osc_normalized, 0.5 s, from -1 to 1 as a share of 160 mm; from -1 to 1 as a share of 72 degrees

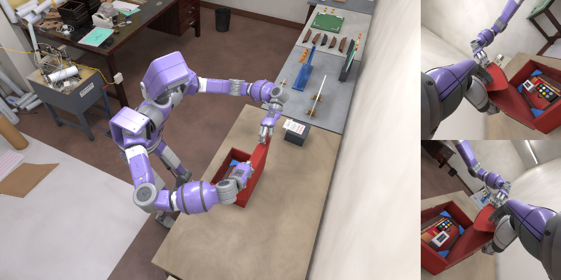R 562 -114 259, 25 42 -87, -13 91 40, 61, tips 12 8 124, 24 86 125, 6 82 125, -10 40 66. L 567 124 258, 24 -42 -87, 15 91 -40, 60, tips 11 -8 124, 23 -82 126, 7 -83 124, -10 -41 61. Base. Camera 706 -748 1269, -28 57 -77, 89 45 1

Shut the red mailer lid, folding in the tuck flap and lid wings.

[-0.026, 0.055, 0.005, 0.019, 0.022, -0.110, -0.27, 0.016, 0.003, -0.002, 0.000, 0.000, 0.000, -0.005, 0.014, -0.003, 0.000, 0.000, 0.000, -0.024, -0.051, 0.007, -0.021, 0.016, 0.105, -0.22, 0.000, 0.007, -0.002, 0.000, -0.008, 0.000, -0.003, -0.009, 0.005, 0.000, 0.007, 0.017, 0.000, 0.000, 0.000]
